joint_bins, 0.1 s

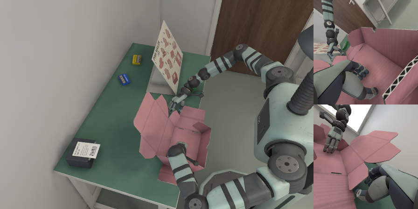R joints 70 62 75 92 4 -25 -94, 494 -191 817, 0 52 -86, 68 63 38, 26, tips 13 20 104, 18 59 105, 3 59 105, -10 60 102. L joints 70 38 91 103 52 1 -121, 407 49 796, 0 4 -100, 0 100 4, 41, tips 13 -13 104, 17 -66 105, 3 -66 105, -10 -66 102. Torso joints 723. Base. Camera 369 614 1830, 19 -62 -76, -96 -28 0

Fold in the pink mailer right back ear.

129 132 126 142 123 140 117 85 128 128 128 128 128 128 128 128 128 128 128 128 128 128 128 128 128 128 128 135 128 128 128 128 128 128 128 128 128 128 128 128 128 128 128 128
